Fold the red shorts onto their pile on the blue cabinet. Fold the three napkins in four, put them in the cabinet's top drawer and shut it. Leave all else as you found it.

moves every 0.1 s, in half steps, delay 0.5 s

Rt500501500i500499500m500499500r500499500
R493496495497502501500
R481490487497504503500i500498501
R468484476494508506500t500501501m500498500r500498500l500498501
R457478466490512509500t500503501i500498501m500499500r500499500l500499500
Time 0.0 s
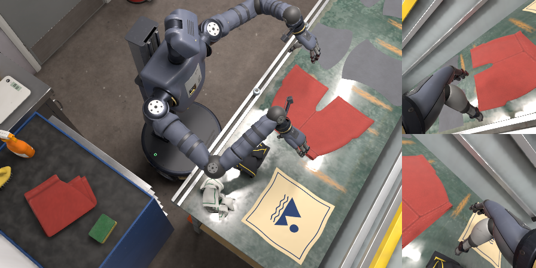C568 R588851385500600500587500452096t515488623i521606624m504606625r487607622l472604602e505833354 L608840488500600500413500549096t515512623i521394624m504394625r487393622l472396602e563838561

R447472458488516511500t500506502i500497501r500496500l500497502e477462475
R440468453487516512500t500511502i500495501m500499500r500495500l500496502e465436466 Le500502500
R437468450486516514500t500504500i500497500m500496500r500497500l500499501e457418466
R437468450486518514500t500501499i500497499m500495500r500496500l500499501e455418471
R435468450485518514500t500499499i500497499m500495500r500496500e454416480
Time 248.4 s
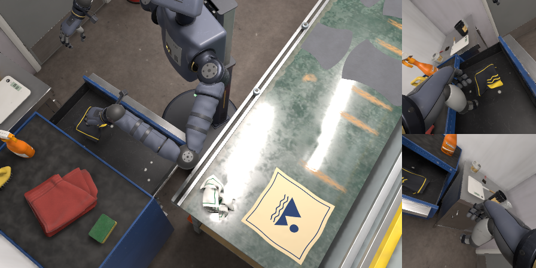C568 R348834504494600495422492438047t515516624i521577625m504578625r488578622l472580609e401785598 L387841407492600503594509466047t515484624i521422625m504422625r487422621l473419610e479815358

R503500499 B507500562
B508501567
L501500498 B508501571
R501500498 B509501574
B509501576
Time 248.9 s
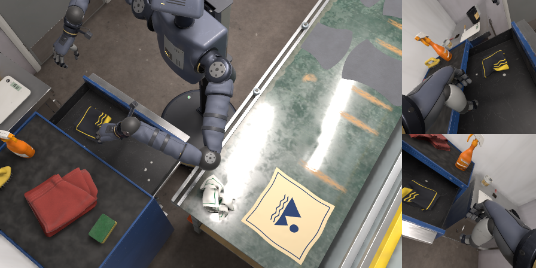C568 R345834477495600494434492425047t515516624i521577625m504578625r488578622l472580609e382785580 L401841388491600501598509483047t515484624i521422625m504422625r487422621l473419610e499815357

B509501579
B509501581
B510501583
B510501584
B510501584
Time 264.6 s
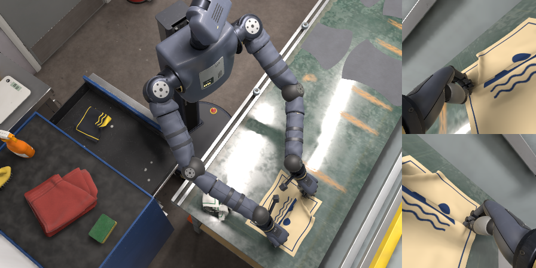C568 R571891295501600499581499441000t513558619i521548625m502548624r488547622l472549610e484831351 L604891340501600499419502559000t514450620i522442625m504443625r488447622l472445610e591833436

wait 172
R498502499t507524484i497480490m503492495l500501500 L502504501
R500496500t505510494i498489495m502496497r500503500l500503500 L502502501502500501500
R500490500501500503500t503487503i500505500m501505500r500508500l500509500 L502498501
R501482498t501482505i500504500m500506501l499506500 L502494501502500501500
R503476499t502475505i500511500m501510501r500510500l500509500 L502486501501500503500
R500470500502502501500t501480506i499506501m500506501r500504500l501504500 L500480500
R497464497504502499500t501473507i500514502m500513502r500509500l500507500 L498474499
R496460494506500496500t500477507i501510504m500510503r500503500l500504500 L498472499500502500500
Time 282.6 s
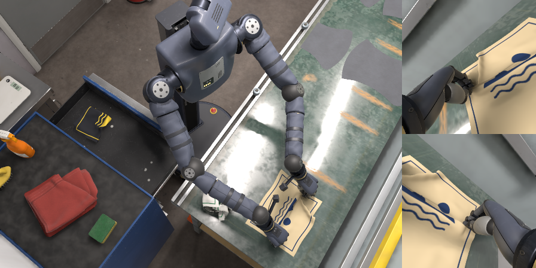C568 R571891295501600499581499441000t514558620i522550625m504549624r488547622l472550609e484831350 L605891341501600499419501559000t514450620i522442625m504443625r488447622l472445610e591833436

R493460495506500496500t500469506i502518504m500515503r500510500l500510500 L497466501
R491458495506500496500t499475506i501512504m499510503r500501500l501502500 L497462503
R491458495508500494500t499467506i502519504m499518503r500508500l501508500 L495456502500502500500
R490458499509500493500t499487502i500506501m500505501r500499500l500500499 L494454504
R488458504513502488500t500488501i499510500m501510500r500508500l500509500 L494448511502504501500
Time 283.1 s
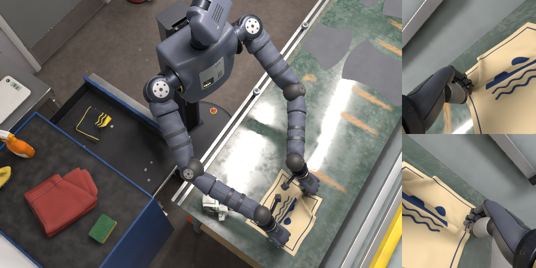C568 R571883294501600502580501441000t514556617i522550623m504552622r488560622l472561609e483828349 L605886340500600500419500559000t514450620i522442625m504443625r488447622l472445610e592832436

R485458507516502484500t501496501i499503499m501503500r500503500l500503500 L492442516502504501500e523478512
R481460510517502483500t501491501i499509499m501509500r500510500l500509500 L492434523500504500500e528476516
R478460514517502481500t501497501i499503500m500503500r500503500l500503500 L490430528500506500500e528478518
R475466517519502481500t501493501i499508500m500508500r500508500l500508500 L491428533500506500500e527478520
R477468517519504483500t501497501i499503499m500503500r500504500l500504500 L490428535e525476519
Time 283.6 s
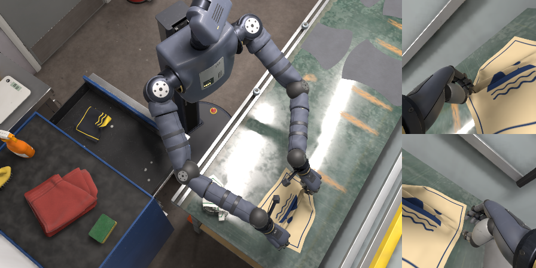C568 R569872294507599509580500441026t513526622i523567627m503567625r488567622l473569609e479826346 L603875341500600500420500561000t514450620i522442625m504443625r488447622l472445610e595829437

R479478518517504483500t501494501i499505499m500506500r500506500l500506500 L490430535500504500500
R481484519515502482500t501498501i500502500m500502500r500502500l500502500 L491432533501504498500
R484490522514502484500t500497500i500504500m500504500r500503500l500503500 L491434533499504497500
R487490525514502486500t500497500i500503500r500503500l500503500 L491434533497502497500
R489490530514500486500 L492436533497502497500
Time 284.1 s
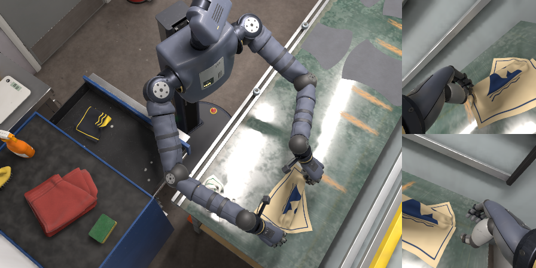C568 R564861298524594525579496438044t514517624i522577626m504576625r488576622l472579610e468828344 L601857349500600500423500564000t514450620i522442625m504443625r488447622l472445610e602823442

R492492535512500485500i500502500m500502500r500502500l500502500e468518508 L491434533497502497500
R495494538512502485500 L492434535497502497500
R495494543512502485500t500498500i500502500m500502500r500502500l500501500 L490436535497502497500e515472512
R499494546512502485500i500501500 L492438535498502495500e515468512
R502496549512502485500i500501500m500502500r500502500l500501500 L494436536498502495500e515466512
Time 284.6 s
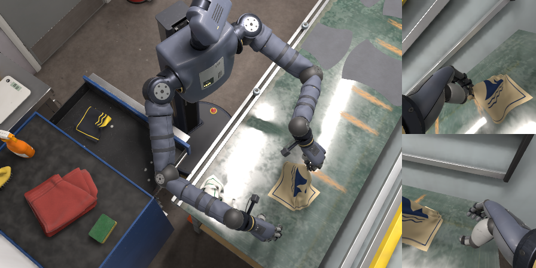C568 R560857304538585536576493436054t515512625i521582625m504581625r488582622l472584609e458833345 L598838358502600498425503566000t514450620i522442625m504443625r488447622l472445610e607817446

R502498554514500486500i500501500m500501500 L493436538497502497500e521452520
R504498554512500485500t500499500m500501500r500501500l500501500 L493438538497502497500e524438528
R505498553511502487500i500501500m500501500r500501500 L492444535497502497500e523432531
R504500548510502489500t500499500i500501500l501501500 L492450533499502497500e517432529
R504500537508500490500t500499500e492508510 L495460526499502497500e512444526
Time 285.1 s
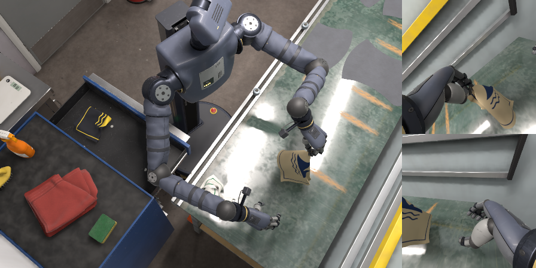C568 R560854316550575543574489434059t515510625i521584625m504584625r487584622l472586609e450839348 L596821367506600494427509567000t514450620i522442625m504443625r488447622l472445610e611811450

R503500529505500493500e493512513 L496472518e507456522
R501502515503500497500e497512509 L499486508e504476512
hold
hold
L500500500
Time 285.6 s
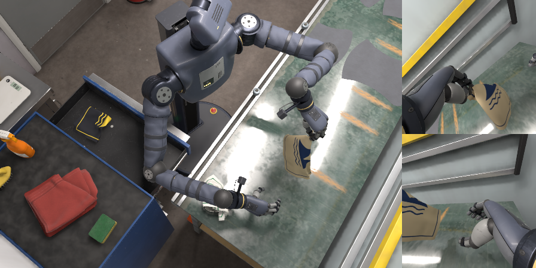C568 R561854329558564549572487431061t515509625i521585625m504585625r487585622l472588609e444846354 L595807376509599491428513568000t514450620i522442625m504443625r488447622l472445610e617795456

hold
hold
hold
hold
hold
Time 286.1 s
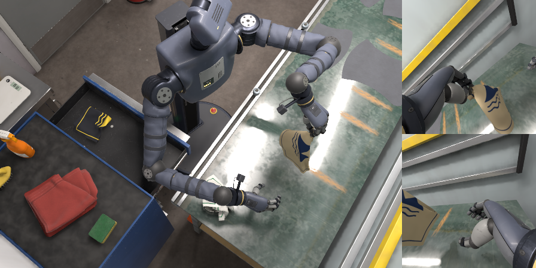C568 R561854333560561551571487431062t515508625i521585625m504585625r487586622l473588609e443848356 L594803378510599491428513569000t514450620i522442625m504443625r488447622l472445610e618789459

hold
hold
hold
hold
hold
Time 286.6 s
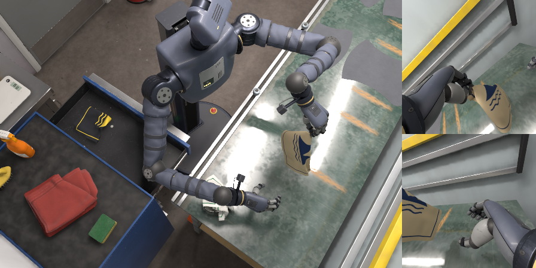C568 R561854333560561551571487431062t515508625i521585625m504585625r487586622l473588609e443848356 L594803378510599491428513569000t514450620i522442625m504443625r488447622l472445610e618789459

hold
hold
hold
hold
hold
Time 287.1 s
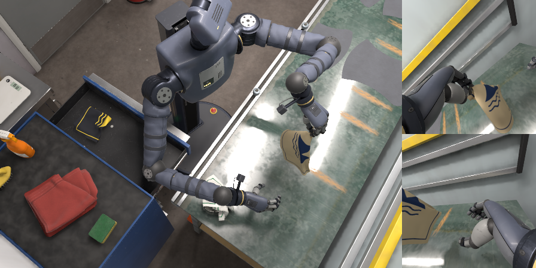C568 R561854333560561551571487431062t515508625i521585625m504585625r487586622l473588609e443848356 L594803378510599491428513569000t514450620i522442625m504443625r488447622l472445610e618789459

hold
hold
hold
hold
hold
